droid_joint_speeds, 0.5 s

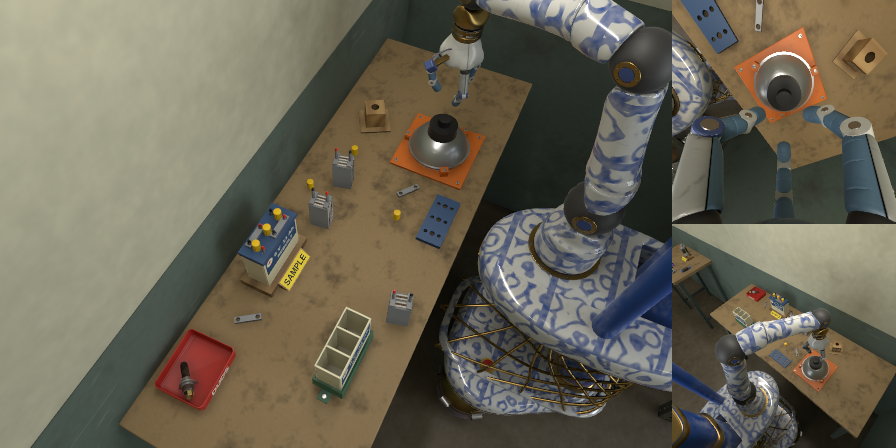R joints 9 5 -15 99 2 76 33, 419 -149 210, 1 0 -100, 54 -84 0, 49, tips 0 -32 146, 29 17 147, -28 16 146. Torso joints 409. Base. Camera 253 745 1043, 25 -47 -85, -90 -44 -2

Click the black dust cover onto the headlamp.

done
